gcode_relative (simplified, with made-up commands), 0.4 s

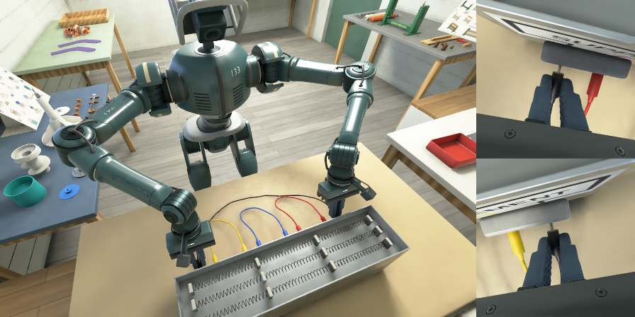R 568 -208 62, 26 0 -97, 0 -100 0, 12. L 566 225 62, 26 0 -96, 0 -100 0, 11. Base. Camera 814 -159 696, -66 20 -73, 33 94 -3

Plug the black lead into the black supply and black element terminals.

T1 G91 G1 X9.3 Y-0.3 Z-0.7 A0.0 B0.0 C0.0 S0.3
T2 G91 G1 X8.7 Y0.3 Z0.1 A0.0 B0.0 C0.0 S0.3
